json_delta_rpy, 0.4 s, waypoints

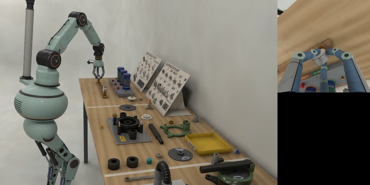R 496 160 61, 0 0 -100, 100 3 0, 22, tips 0 -19 147, 16 10 147, -16 10 148. Base. Camera -839 -1660 641, 68 67 -30, 71 -70 5

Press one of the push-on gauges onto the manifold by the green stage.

{"arm": {"position": {"x": 0.0, "y": 0.2, "z": 0.2}, "rotation": {"roll": 0.0, "pitch": 0.0, "yaw": -0.5}, "grip": 0.02, "thumb": {"thumb_x": 0.0, "thumb_y": 17.3, "thumb_z": -9.4}, "index": {"index_x": -20.2, "index_y": -11.8, "index_z": -12.7}, "middle": {"middle_x": 22.2, "middle_y": -14.0, "middle_z": -14.4}}, "base": {"forward": 0.0, "left": -0.1, "turn_left": 0.0}}
